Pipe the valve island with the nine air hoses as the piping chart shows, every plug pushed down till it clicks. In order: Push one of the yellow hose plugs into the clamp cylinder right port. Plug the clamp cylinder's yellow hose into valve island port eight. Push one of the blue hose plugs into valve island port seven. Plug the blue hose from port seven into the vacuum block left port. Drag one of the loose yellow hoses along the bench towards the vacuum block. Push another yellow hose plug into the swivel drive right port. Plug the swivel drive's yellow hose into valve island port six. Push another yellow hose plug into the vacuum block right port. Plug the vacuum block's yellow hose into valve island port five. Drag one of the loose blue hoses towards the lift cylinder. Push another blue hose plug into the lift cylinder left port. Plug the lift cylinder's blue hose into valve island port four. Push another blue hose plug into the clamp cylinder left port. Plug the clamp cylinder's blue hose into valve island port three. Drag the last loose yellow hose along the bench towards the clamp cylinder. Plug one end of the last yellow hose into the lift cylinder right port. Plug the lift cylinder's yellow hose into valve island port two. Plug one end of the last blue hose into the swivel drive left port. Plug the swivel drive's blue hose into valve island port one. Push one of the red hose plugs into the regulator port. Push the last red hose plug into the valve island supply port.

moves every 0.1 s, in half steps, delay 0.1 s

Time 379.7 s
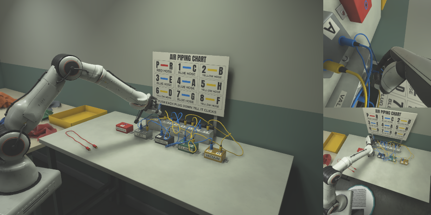C518 R500626614574549546448499585000t525551655i526579657m509564589r486562579l469559572e406537498

R499514498
R499512498
R499508498
R499506498i501492496
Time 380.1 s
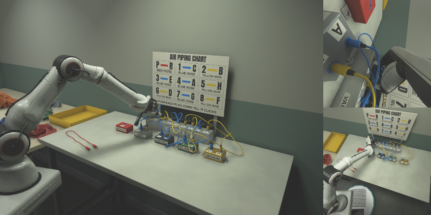C518 R500628614574549546448499585000t525551654i526579657m509564589r486562579l469559572e407538499

Rt502510496i502490495l500500501
Rt502511495i502489494
Rt502513494i502488493
Rt502515493i503486492
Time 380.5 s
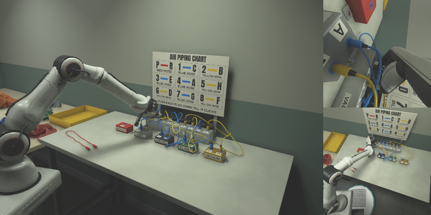C518 R501629614574549546448499585000t525551654i526578657m509564589r486562579l468559572e407538499

Rt502516492i503485491
hold
hold
R499506498
R499510498
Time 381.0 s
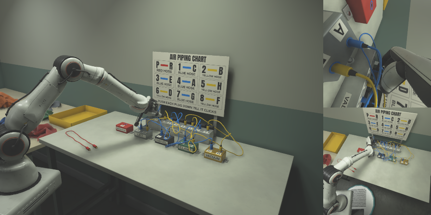C518 R501629614574549546448499585000t525551654i526578656m509564589r486562579l468559572e407538499

R499516498
R499518498
R497518497
R496518495
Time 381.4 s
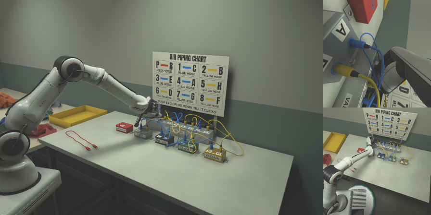C518 R501630614574549546448499585000t524551654i526578656m509564589r486562579l468559572e407539499

R496516495
R496514495
R495514494
hold
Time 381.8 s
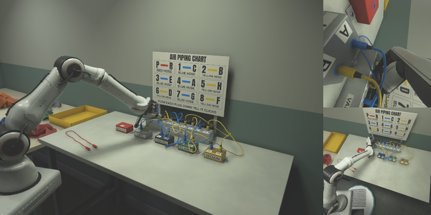C518 R500631614574549546448499585000t524551654i526578656m509564589r486562579l468559572e407539500

R495516494
R496518495
hold
Rt506516492
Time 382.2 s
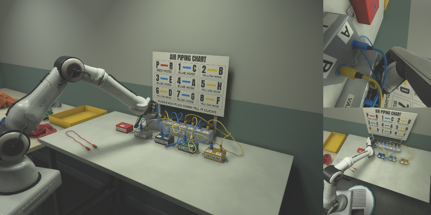C518 R500631614574549546448498585000t522552654i526579657m509564589r486562579l468559572e408539500

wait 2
R497508497t503508497i501492496
R496500498t499500500i500499500
Rt500499500i500501500
R497500500t500498500i500502500
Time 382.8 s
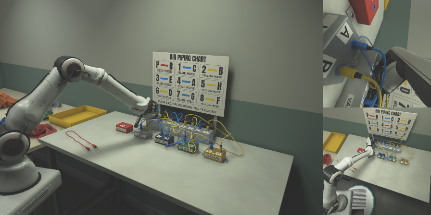C518 R500631614574549546448499585000t522550655i526579657m509564589r486562579l468559572e407539499

R499498498i500503500
R496494498t500498500
R488488492t501493501i499508500m500498506r500497504l501498504
R481482487t502494500m500497510r500498504
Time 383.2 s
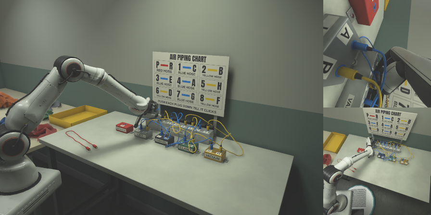C518 R499631613574549546448499585006t522547655i526584657m509564591r486561580l468559573e406538499

R476470483t502498500m500498511r500497509l501497508
R472462482m500500508r500499506l501499505
R473456483m500500506r500499503l501500504
R479460487r500500503l501500502
